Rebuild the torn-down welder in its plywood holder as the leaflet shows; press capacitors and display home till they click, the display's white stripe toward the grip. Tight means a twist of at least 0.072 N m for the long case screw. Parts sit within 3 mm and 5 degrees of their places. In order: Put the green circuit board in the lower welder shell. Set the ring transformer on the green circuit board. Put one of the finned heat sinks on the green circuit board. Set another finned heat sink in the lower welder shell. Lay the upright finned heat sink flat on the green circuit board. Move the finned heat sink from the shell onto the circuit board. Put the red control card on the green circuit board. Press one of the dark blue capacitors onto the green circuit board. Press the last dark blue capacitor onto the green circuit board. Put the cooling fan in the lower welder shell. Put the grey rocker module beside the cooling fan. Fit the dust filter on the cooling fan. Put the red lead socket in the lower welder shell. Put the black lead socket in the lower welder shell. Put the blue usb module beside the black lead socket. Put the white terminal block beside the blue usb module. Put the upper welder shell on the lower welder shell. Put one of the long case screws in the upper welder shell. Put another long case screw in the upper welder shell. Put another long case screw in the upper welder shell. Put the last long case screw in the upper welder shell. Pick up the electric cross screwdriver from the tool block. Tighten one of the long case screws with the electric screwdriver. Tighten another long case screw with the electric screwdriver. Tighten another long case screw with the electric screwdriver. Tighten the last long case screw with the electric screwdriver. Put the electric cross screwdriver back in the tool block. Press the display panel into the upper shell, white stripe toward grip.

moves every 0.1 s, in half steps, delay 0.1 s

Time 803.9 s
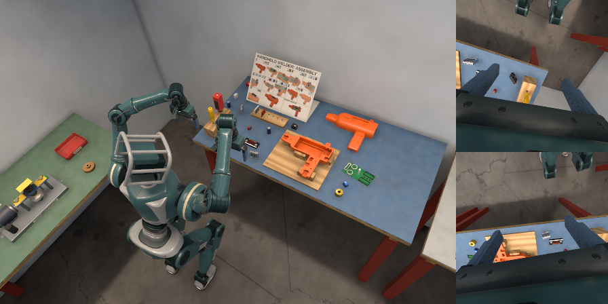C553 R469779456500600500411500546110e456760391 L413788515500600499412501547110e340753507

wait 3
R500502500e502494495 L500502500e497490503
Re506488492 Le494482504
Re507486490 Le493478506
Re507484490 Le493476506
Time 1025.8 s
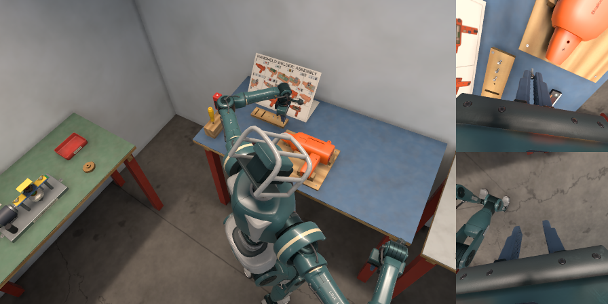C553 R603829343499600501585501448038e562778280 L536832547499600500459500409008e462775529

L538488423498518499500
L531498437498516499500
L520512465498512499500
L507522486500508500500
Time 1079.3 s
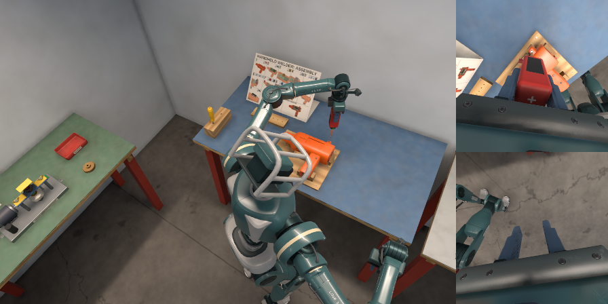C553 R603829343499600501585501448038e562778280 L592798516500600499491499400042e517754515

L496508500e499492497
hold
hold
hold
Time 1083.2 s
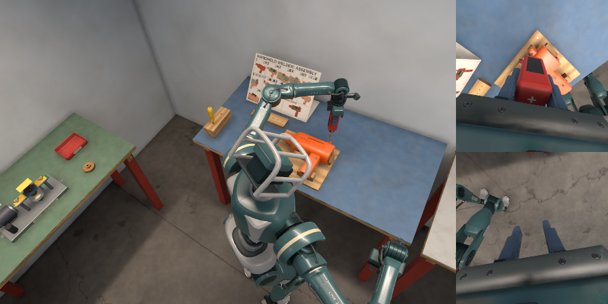C553 R603829343499600501585501448038e562778280 L591804516500600500491500400042e517752514

L499516502
hold
hold
hold
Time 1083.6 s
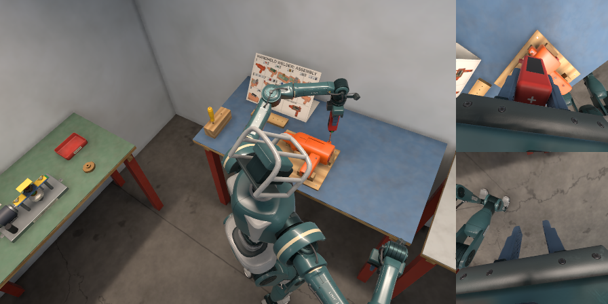C553 R603829343499600501585501448038e562778280 L591804516500600500491500400042e516752515

hold
hold
hold
hold
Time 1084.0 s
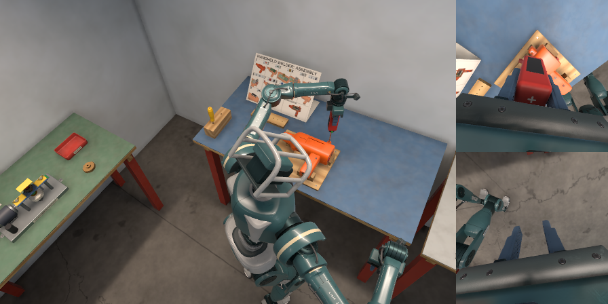C553 R603829343499600501585501448038e562778280 L591804516500600500491500400042e516752515

hold
hold
hold
hold
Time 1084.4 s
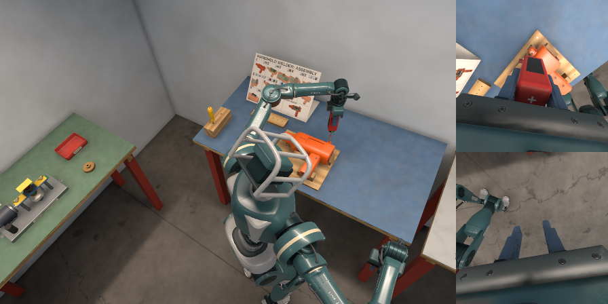C553 R603829343499600501585501448038e562778280 L591804516500600500491500400042e516752515

hold
hold
hold
L500514500
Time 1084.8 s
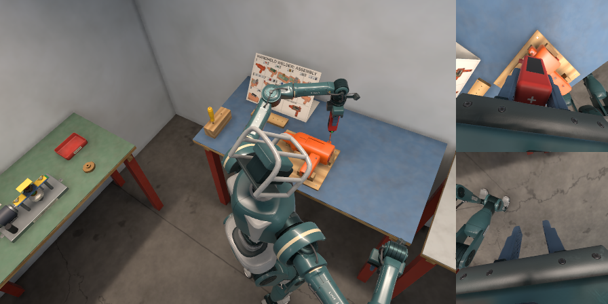C553 R603829343499600501585501448038e562778280 L591804516500600500492500400042e516752515

hold
hold
hold
hold
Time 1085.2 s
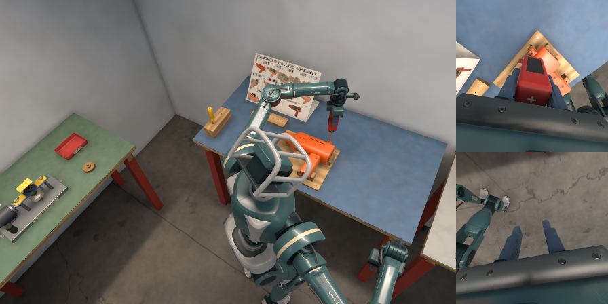C553 R603829343499600501585501448038e562778280 L591804516500600500494500400042e516752515

hold
L500508500499498502500
L500500500499492502500
L500490500499492502500
L497476496e498498499
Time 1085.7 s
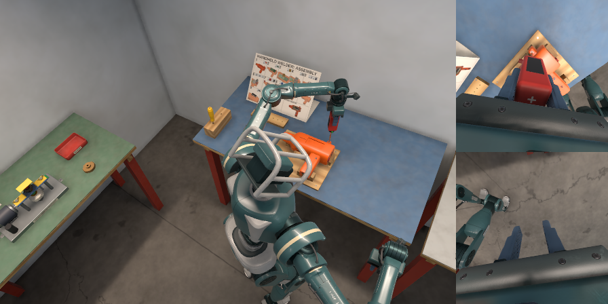C553 R603829343499600501585501448038e562778280 L591804516500600500495500400042e517752514

L487462485500500500500e486480497
L474458471e476468499
L458462450500504500500
L444470432500506500500
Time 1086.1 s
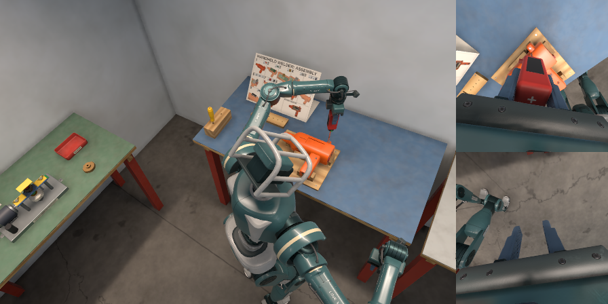C553 R603829343499600501585501448038e562778280 L589798513499600499497499400042e514748514

L439478425500506500500
L439484425500504500500
L446494433499504502500e467492508
L459504448499504502500
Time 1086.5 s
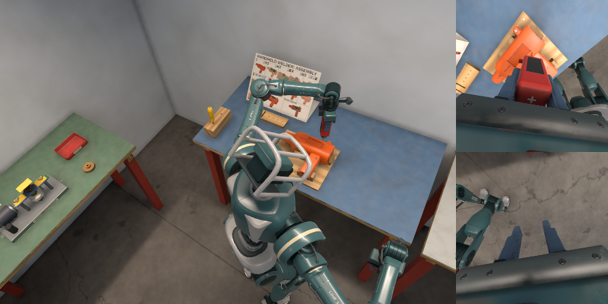C553 R603829343499600501585501448038e562777280 L577793497500600500493500400042e504742516

L477514471
L492518489498502499500
L496514498
hold
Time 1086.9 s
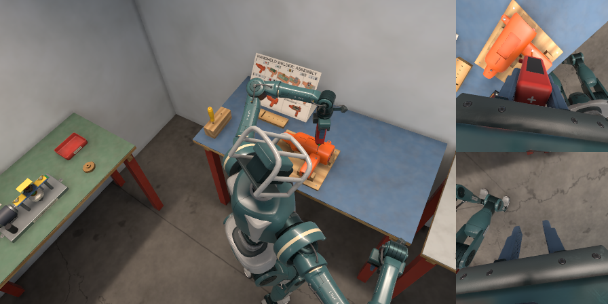C553 R603829343499600501585501448038e562778280 L571795490500600499491499400042e501743517

L500498500
hold
hold
hold
L499512497
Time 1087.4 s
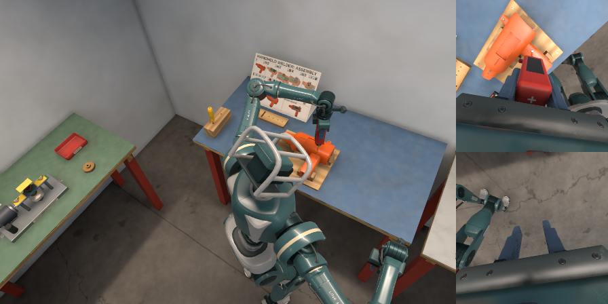C553 R603829343499600501585501448038e562778280 L571796490500600499491499400042e501743517

L497524496502500501500
L497522496
L499512497500500500500
L498510499
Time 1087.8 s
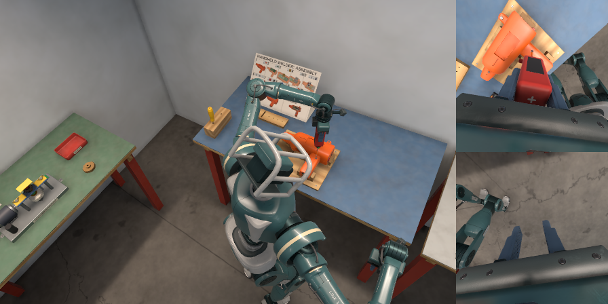C553 R603829343499600501585501448038e562778280 L571800490499600500491500400042e501744518

L500514500
L500518500
L500516500
L498516499
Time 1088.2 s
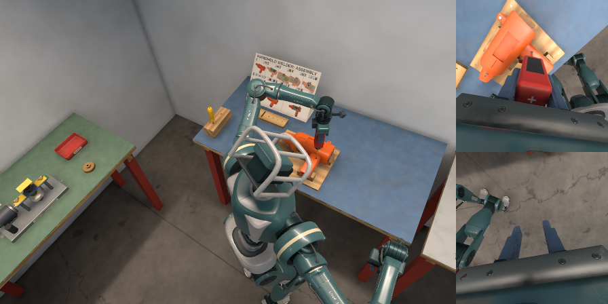C553 R603829343499600501585501448038e562778280 L570803490500600500491500400042e501744518

hold
hold
hold
L499516502
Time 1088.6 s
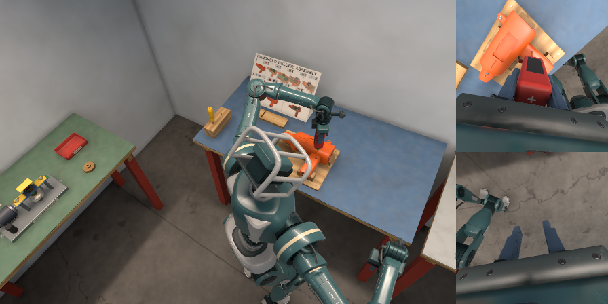C553 R603829343499600501585501448038e562777280 L570803489500600500491500400042e501744518

hold
hold
hold
hold
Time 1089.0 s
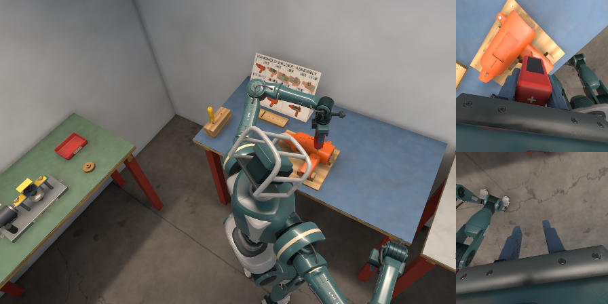C553 R603829343499600501585501448038e562778280 L570803489500600500491500400042e501744518

hold
hold
hold
L500514500
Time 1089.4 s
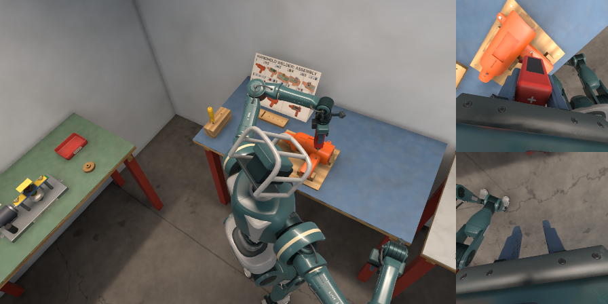C553 R603829343499600501585501448038e562778280 L570803489500600500491500400042e501745518

hold
L500514500
L499514502
Le504514506
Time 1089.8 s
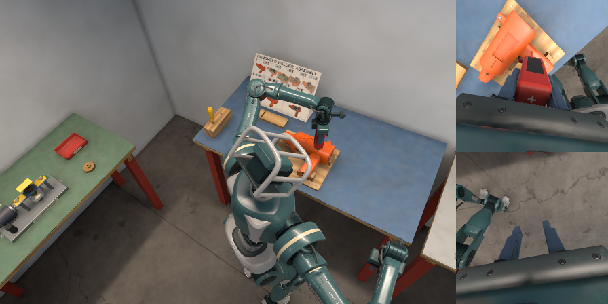C553 R603829343499600501585501448038e562778280 L570803489500600500491500400042e501744518

hold
hold
L500514500
hold
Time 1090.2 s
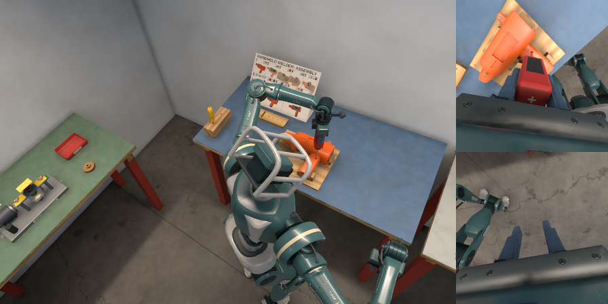C553 R603829343499600501585501448038e562777280 L570803490500600500491500400042e501746519

hold
L499514502
hold
hold
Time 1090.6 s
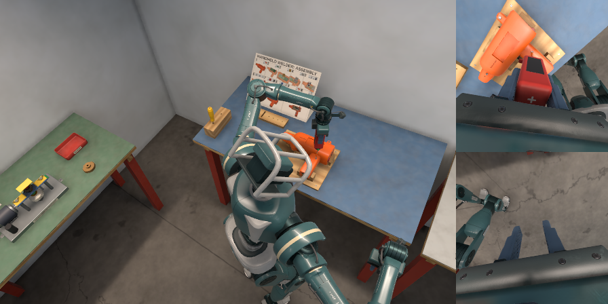C553 R603829343499600501585501448038e562777280 L570804489500600500491500400042e502746519

hold
hold
hold
hold
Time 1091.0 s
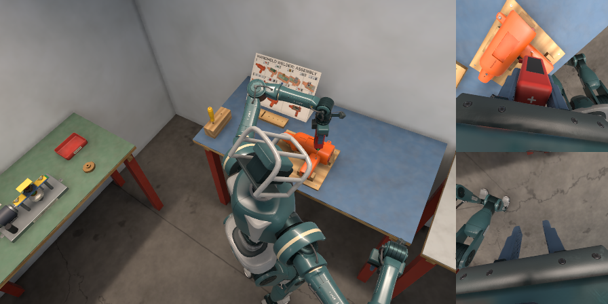C553 R603829343499600501585501448038e562778280 L570804490500600500491500400042e501746519

L500512500
hold
hold
hold
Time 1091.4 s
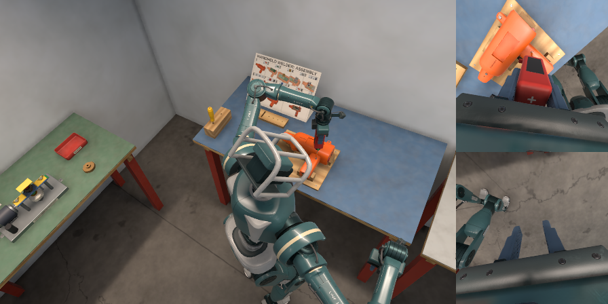C553 R603829343499600501585501448038e562777280 L570804490500600500492500400042e502746519

hold
hold
hold
hold
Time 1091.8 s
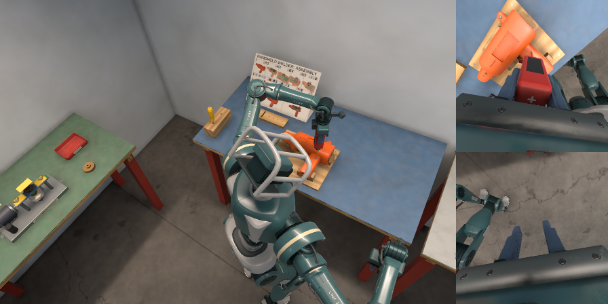C553 R603829343499600501585501448038e562777280 L570804490500600500493500400042e501746519

L500514500
hold
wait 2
L500506500499498502500
L500500500499490502500
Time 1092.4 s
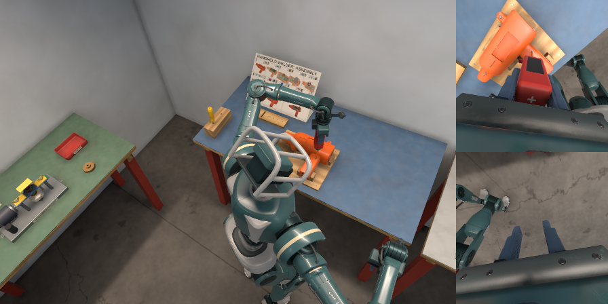C553 R603829343499600501585501448038e562777280 L570804490500600500493500400042e502746519

L500490500
L496478498
L491464491
L487460480500504500500
